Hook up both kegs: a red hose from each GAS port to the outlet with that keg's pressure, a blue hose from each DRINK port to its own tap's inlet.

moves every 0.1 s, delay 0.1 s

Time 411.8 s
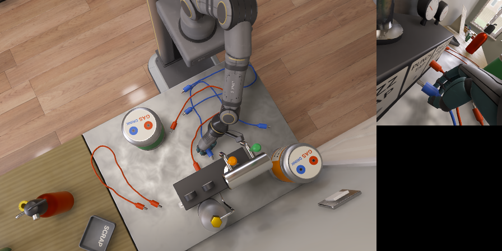C580 R515771273512597478414499449012t513525604i518552605m503547605e529672354

R502498499499504499500
R503498497499504499500
R503499495
R503500494
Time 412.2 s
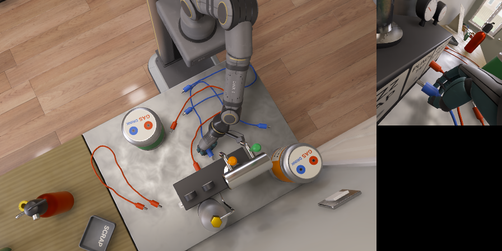C580 R516771272512597477412499452012t513525604i518552605m504547605e529672354

R503500493
R503500493
R503500493
hold
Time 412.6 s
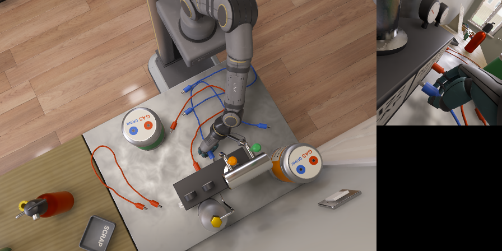C580 R517771270512597477412499453012t513525604i518552605m504547605e530673353

Ri499492497m500496498
Rt503513496i499491497m500495498
Rt503515495i499490496m500494497
Rt504516495
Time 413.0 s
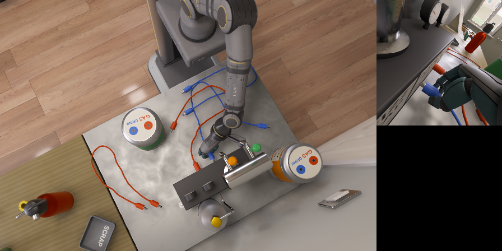C580 R517771269511597477412499453012t512525604i518552605m503547605e529673352

hold
R503499497t505525490i499483494m501491496
R504500495t506535482i499476489m501488494
R505500493t506536481i499476488m501488493
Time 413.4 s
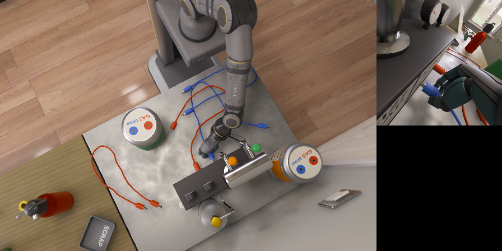C580 R517771269511597477412499453011t512525604i517552605m503547605e530673352

R505500492t506537479i500475487m502487493
R505500493i499474487
R506500492t507538479
R508500491
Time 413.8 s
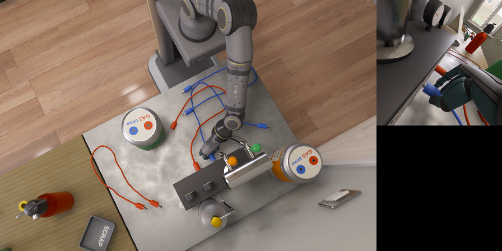C580 R518771268511597477412499453010t511526603i517552605m500546605e530674351

R509500490i499473487m504485493
R509500490
hold
hold
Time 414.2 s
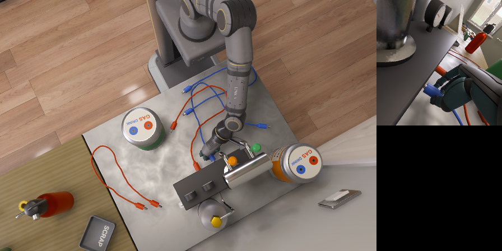C580 R518771267511597477411499454010t509527603i517552605m501547606e530675350

Rt509538479i499472486m503483491
hold
hold
R510499491
R512499490
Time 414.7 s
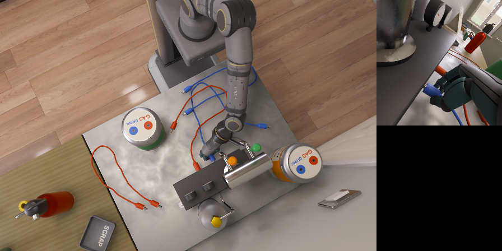C580 R518771267510597477411499454010t509526603i517551605m503547606e530675350

hold
R513499489
hold
R513499489
